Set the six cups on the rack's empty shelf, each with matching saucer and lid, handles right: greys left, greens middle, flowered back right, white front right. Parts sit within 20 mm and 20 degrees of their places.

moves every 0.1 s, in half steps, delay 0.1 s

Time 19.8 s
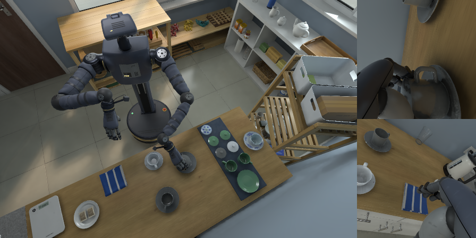C562 R414726348500600500515500401096t515488623i521606624m504606625r487607622l472604602e334705378 L509785316562579503484509598077t515498625i521404627m504408625r488407622l472404607e514736408

Lt500497500m500505500r500505500
Lt500496500m500505500r500505500l500507502
Lt500498500i500501500m500501500r500497500l500502501
Lt500489500i500505502m500502500l500498499
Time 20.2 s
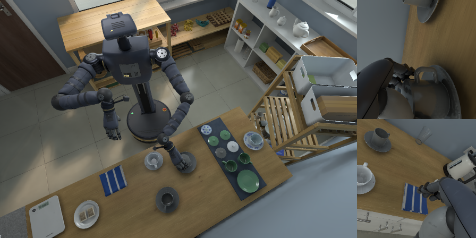C562 R414726348500600500515500401096t515488623i521606624m504606625r487607622l472604602e334705378 L509785316562579503484509598076t515496625i521397625m504412626r488413622l472411609e514736408

Lt500481499i500509502m500504499
Lt501479499i500509502m500506499r500501500
Lt500481499i500509502m500512499r500503500l500499500
Lt500483498i500506501m500516499r500504500l500499500
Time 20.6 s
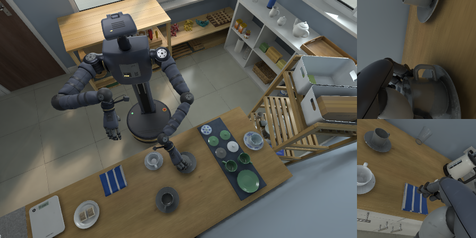C562 R414726348500600500515500401096t515488623i521606624m504606625r487607622l472604602e334705378 L509785316562579503484508598067t516489625i521407627m504408625r487408622l473410609e514736408

Lr500504500
Lt499482498r500504500
hold
Li500502500m501514498r501504500
Rr500499500
Ri501500500m501500500r500480501l501492504
Ri502500500m502500500r501448487l503463506
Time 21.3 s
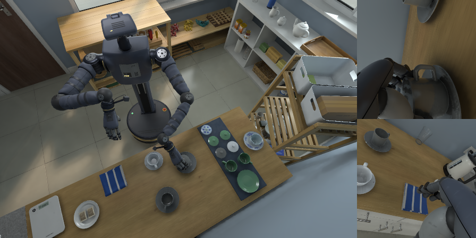C562 R414726348500600500515500401096t515488623i521606624m504606625r487606622l472604602e334705378 L509785316562579503484508598066t516490625i521409628m504409625r487411622l473410609e514736408

Ri502500500r502438457l507439486
Rr502459447l506447460 Lt498481498
Rr502486461l504474456
Rr501499487l500496474
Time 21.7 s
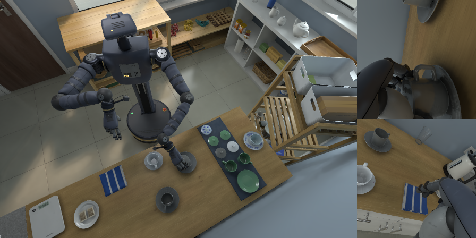C562 R414726348500600500515500401096t515488623i523605624m506606625r489541583l478543589e334705378 L509785316562579503484508598066t516490625i521409628m504409625r487411622l473410609e514736408

Rr500500498l500500492
Rr500500498l501500498 L500498500
Rr500500497l501501496 L500484500
Rl500501497 L500466500t497481497
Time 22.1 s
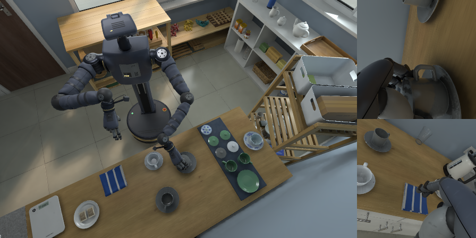C562 R414726348500600500515500401096t515488623i523606624m506606625r490540569l479538563e334705378 L509785316562579503484508598066t516490625i521409628m504409625r488411622l473410609e514736408

Rl500500498 L500442500
Rl500500499 L497426502499502498500
L497420507499510498500
L496420512500518500500
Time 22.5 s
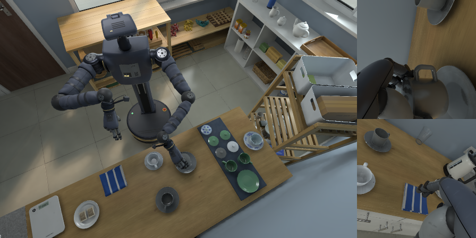C562 R415726348500600500515500401096t515488623i523606624m506606625r490540566l479539560e334705378 L509774316562578503485509598066t516491624i521409628m504410625r488411622l473410609e516732408

L494420520500526500500e546464525
L490426530500534500500e554462535
L484446543502536499500
L478468559502538499500
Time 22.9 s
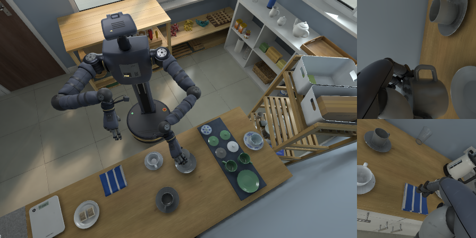C562 R415726348500600500515500401096t515488623i523606624m506606625r490540566l479539560e334705378 L507757320562578490504509599066t516491624i521409628m504410625r488411622l473410609e526724414

L470484570501538502500t496481498
L469494578501536502500
L470500580500536500500
L469502578500538500500
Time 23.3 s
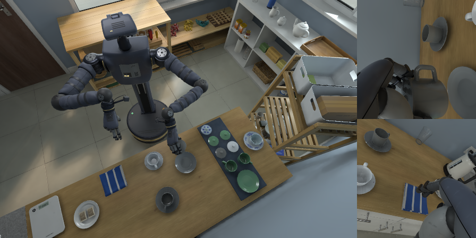C562 R415726348500600500515500401096t515488623i523606624m506606625r490540566l479539560e334705378 L501752334557578473533509594066t515491624i521409628m504410625r488411622l473410609e538723427

L467502579501538502500
L469504576501536502500
L475506562503528501500
L482506544503520501500e515488535
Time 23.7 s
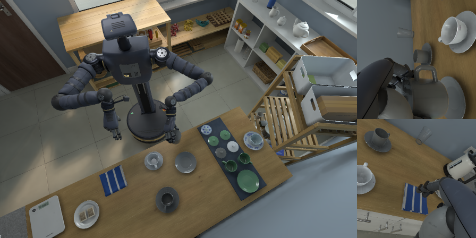C562 R415726348500600500515500401096t515488623i523606624m506606625r490540566l479539560e334705378 L493753352546578457560509579066t514491624i521409628m504410625r488411622l473410609e548721444

L489504521501512502500e511488521
hold
L500500500t499480498i500501500m501513499
hold
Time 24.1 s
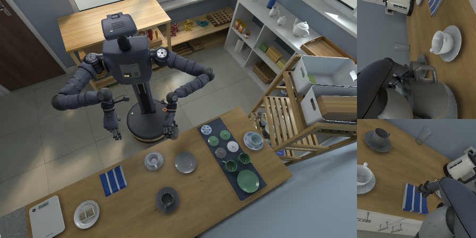C562 R414726348500600500515500401096t515488623i523606624m506606625r490540566l479539560e334705378 L491754356542578454566508575066t514491624i521409628m504410625r488411622l473410609e549720447

hold
B499500504
B499500511
B498500519
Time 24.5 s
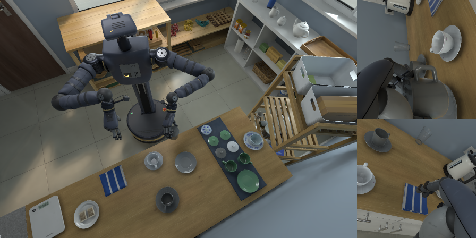C562 R415726348500600500516500401096t515488623i523606624m506606625r490540566l479539560e335705378 L492754356542579455565508575066t515491624i521409627m504410625r488411622l473410609e549719447

B497500526
L502498503 B495500533
R502498503 L502498503 B494500540
B494500547
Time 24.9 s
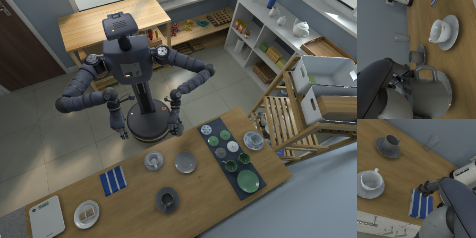C562 R427726350500600500525500403096t515488623i523606624m506606625r490540566l479539560e346705372 L503754366546579459558508581066t515491624i521409627m504409625r488411622l473410609e552719465

R501500502 B493500553
B492500558
R501500502 L499498503 B492500563
B491499567
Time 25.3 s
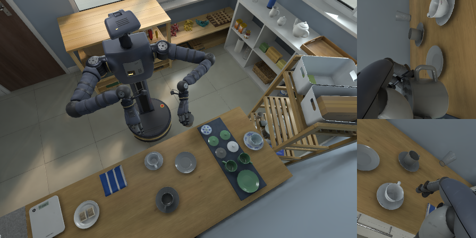C562 R448726358500600500540500409096t515488623i523606624m506606625r490540566l479539560e366705365 L521754386552579467544508590066t515491624i521409627m504409625r488411622l473410609e552719493

L499498503 B490499571
B490499575
B490499578
B489499579
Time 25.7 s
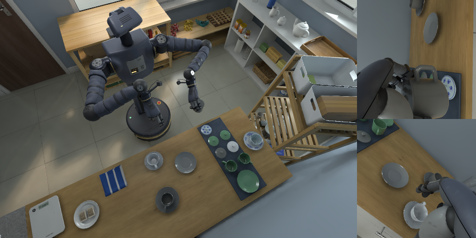C562 R471726371500600500557500418096t515488623i523606624m506606625r490540566l479539560e386705362 L536754412558579478526508596066t515491624i521409627m504410625r488411622l473410609e547719519

B489499580
R498498501 L498496501499498498500 B489499582
B489499582
L498498501500500500500 B489499581
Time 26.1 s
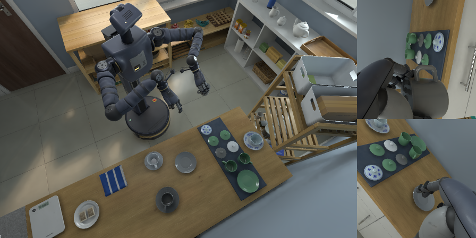C562 R498726396500600500578500437096t515488623i523606624m506606625r490540566l479539560e423705365 L550754455562578495497509600066t515491624i521409627m504410625r488411622l473410609e527719565

B489499579
B490499577
B490499574
B491499570
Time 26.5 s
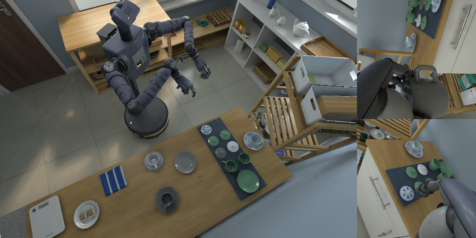C562 R515726424500600500591500458096t515488623i523606624m506606625r490540566l479539560e449705375 L551754493561578510473508596066t515491624i521409627m504410625r488411622l473410609e503719594

Lt500480498r500503500 B491499566
B492499562
L498498497 B492499557
B493499551
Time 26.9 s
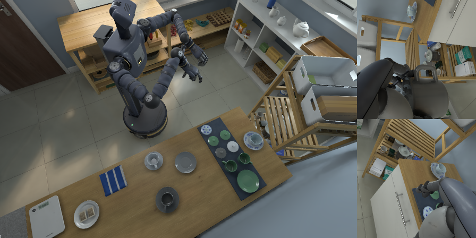C562 R524726450500600500597500477096t515488623i523606624m506606625r490540566l479539560e468705388 L545754524558578522454509588066t516491624i521409627m504409625r488411622l473410609e479719613

B494499544
R498500497 B495499538
B496500531
Lt497481498 B497500524
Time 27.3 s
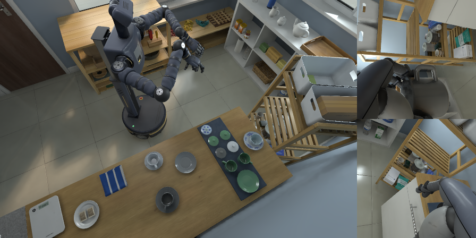C562 R526726466500600500599500489096t515488623i523606624m506606625r490540566l479539560e477705395 L538754542555578529444509582066t516491624i521409627m504409625r488411622l473410609e465720621

L501498497 B498500517
R500500496 L500498496 B499500510
hold
hold
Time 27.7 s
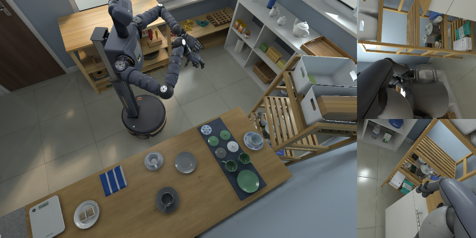C562 R527726473500600500600500495096t515488623i523606624m506606625r490540566l479539560e481705400 L534754550553578532439509579066t516491624i521409627m504409625r488411622l473410609e457720624

hold
hold
hold
Rt500506501i500490501m500493500
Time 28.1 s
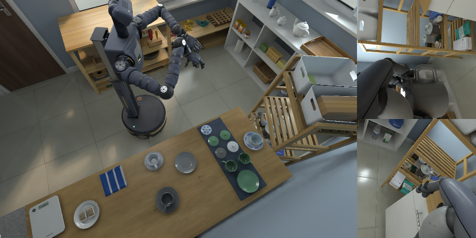C562 R527726472500600500600500495096t515488623i523606624m506606625r490540566l479539560e481705400 L534754549553578532439508579066t516491624i521409627m504409625r488411622l473410609e457720624

Rt500512501i500485501m500488500
Rt500512501i501487500m500488500
Rt500513500i501489500m500488500
Rt500512500i500488500m500488500
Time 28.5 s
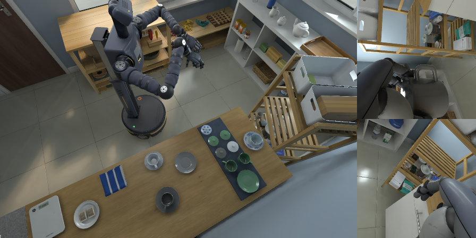C562 R527726472500600500600500495080t515498624i523591625m506595625r490540566l479539560e481705400 L534754549553578532439508579066t516491624i521409627m504409625r488411622l473410609e457720624

Rt500513500i500487500m500488500
Rt500512500i500488500m500488500
Rt500511500i500488500m500488500
Rt500510500i500490500m501488500
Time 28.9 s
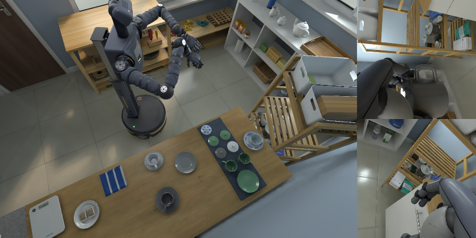C562 R527726472500600500600500495046t515515624i524575625m506579625r490540566l479539560e481705400 L534754549553578532439508579066t516491624i521409627m504409625r488411622l473410609e457720624

Rt500509500i500495500m501490500
Rt500504500i500497500m500495500
Rt500503500m500497500
Rt500501500
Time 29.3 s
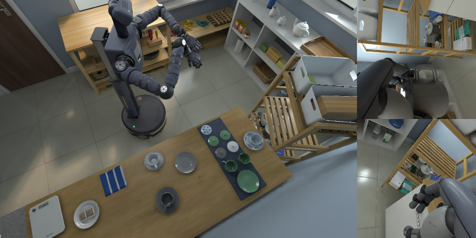C562 R527726472500600500600500495028t515524624i524567625m507568625r490540566l479539560e481705400 L534754549553578532439508579066t516491624i521409627m504409625r488411622l473410609e457720624

Rt501509498i499495499m500495498r500501498l500500499
Rt500501500i500499500m500499500r500501500l501500500 Lt496481498
Rt500501500i500501500l501500500
Rm500502501r500500501
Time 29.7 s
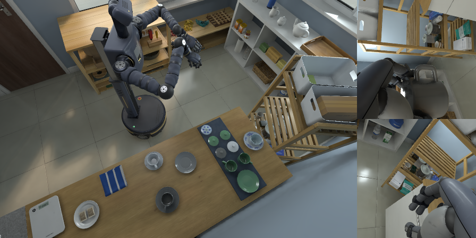C562 R527726472500600500600500495021t515528624i523564625m506565625r490541565l479539559e481705400 L534754549553578532439508579066t515491624i521409627m504409625r488411621l473410609e457720624

hold
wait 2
R504500495503504501500
R510502486511514503500
R519506474520526506500e493528485
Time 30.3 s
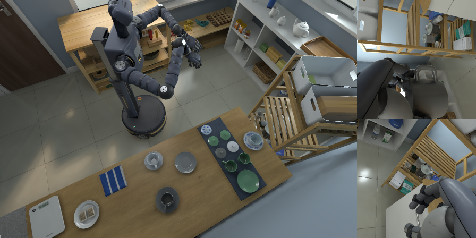C562 R527726472500600501600500494024t515528624i524566625m506566625r490540566l479539560e481705400 L534754549553578532439508579066t515491624i521409627m504409625r488410621l473410609e457720624

R530512458529536508500e487544480 Lt499480498i500501500
R539518441535548511500e481548474
R544524423539560513500e477556474
R546536403543570516500e469560470
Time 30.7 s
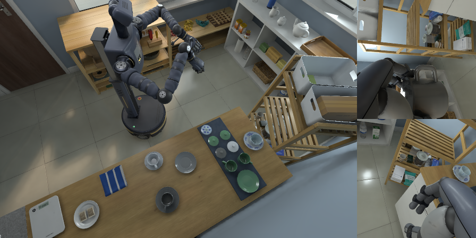C562 R534729464496597522594511468024t515528624i524566625m506566625r490540566l479539560e478713395 L534754549553578532439508579066t515491624i521409627m504409625r488410621l473410609e457720624

R544550381544580518500e462562465
R537560359545590519500e453564463
R525572339543598523500e444564462
R509586320538604523500e436560462
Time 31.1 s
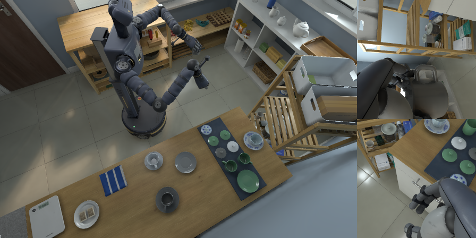C562 R544739440508584553557540429024t515528624i524566625m506566625r490540566l479539560e470727388 L534754550553578532439508579066t515491624i521409627m504409625r488410621l473410609e457720624

R487594308534608524500e428554460
R463596300529610524500e425546462
R438592298525608525500e423536463
R419588305519606523500e425526466
